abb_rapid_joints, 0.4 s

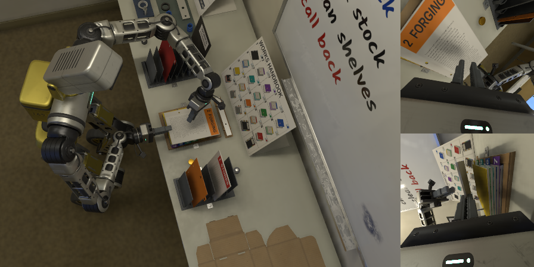R joints 23 24 -90 104 -68 -61 9, 379 41 79, 91 41 -5, -4 -2 -100, 3. L joints 76 32 -85 77 108 -79 11, 467 81 140, -26 -43 -86, -44 -75 50, 15. Torso joints 397. Base. Camera 501 -643 1916, 1 35 -94, 99 15 6
T_ROB_R: MoveAbsJ [23.4,24.0,-89.8,104.0,-68.2,-61.4,8.6], vmax, fine, tool0;
T_ROB_R: g_MoveTo 3.3;
T_ROB_L: MoveAbsJ [75.9,31.6,-84.6,77.3,108.5,-78.9,10.8], vmax, fine, tool0;
T_ROB_L: g_MoveTo 14.8;
Set_torso [397.0];
Set_base [0.0,0.0,0.0];

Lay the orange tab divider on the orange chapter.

T_ROB_R: MoveAbsJ [22.8,22.0,-90.1,103.2,-68.4,-61.7,7.6], vmax, fine, tool0;
T_ROB_R: g_MoveTo 0.0;
T_ROB_L: MoveAbsJ [77.9,30.1,-82.5,81.2,106.0,-75.7,12.0], vmax, fine, tool0;
Set_base [-0.1,0.0,0.0];
